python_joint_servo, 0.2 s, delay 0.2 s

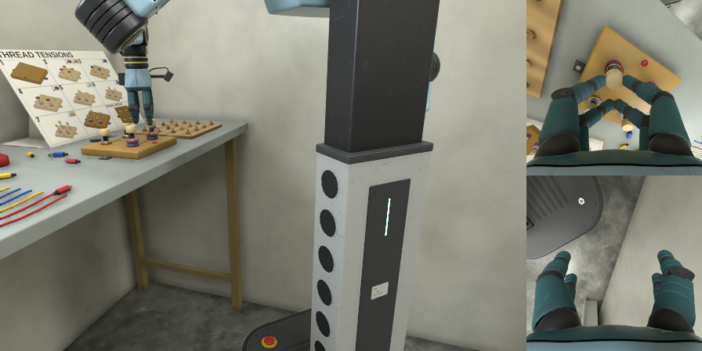R joints -12 5 -13 26 -51 -2 90, 134 -260 528, 22 -1 -98, 88 -42 20, 112, tips 19 -66 131, 19 66 131, -19 66 131, -19 -66 131. L joints -8 52 -2 109 50 -93 3, 372 388 919, 0 0 -100, -97 23 0, 19, tips 19 17 131, 19 -18 131, -19 -6 127, -19 6 127. Torso joints 829. Base. Camera -653 503 1076, 86 -40 -31, -42 -91 -1
right.servo_j([-0.203, 0.092, -0.225, 0.448, -0.891, -0.028, 1.570])
right.gripper.move(0.112)
right.move_thumb(0.019, -0.066, 0.131)
right.move_index(0.019, 0.066, 0.131)
right.move_middle(-0.019, 0.066, 0.131)
right.move_ring(-0.019, -0.066, 0.131)
left.servo_j([-0.139, 0.901, -0.036, 1.909, 0.878, -1.623, 0.054])
left.gripper.move(0.019)
left.move_thumb(0.019, 0.017, 0.131)
left.move_index(0.019, -0.018, 0.131)
left.move_middle(-0.019, -0.006, 0.127)
left.move_ring(-0.019, 0.006, 0.127)
torso.move(0.829)
base.move(0.000, 0.000, 0.000)

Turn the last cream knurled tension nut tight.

right.servo_j([-0.203, 0.092, -0.220, 0.446, -0.894, -0.025, 1.568])
left.servo_j([0.001, 1.044, -0.263, 1.884, 0.991, -1.516, -0.862])
left.gripper.move(0.004)
left.move_thumb(0.019, 0.006, 0.127)
left.move_index(0.019, -0.001, 0.124)
left.move_middle(-0.019, -0.001, 0.125)
left.move_ring(-0.019, 0.001, 0.125)
